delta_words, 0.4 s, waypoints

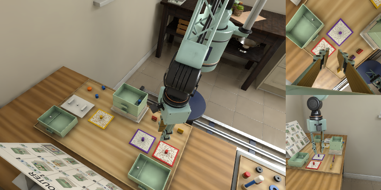R 150 667 395, 0 100 2, -14 -2 99, 34. Base. Camera 784, 6 73 68, 100 -9 0

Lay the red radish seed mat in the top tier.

R right 28 down 42 near 44 tipnear 1 ccw 9
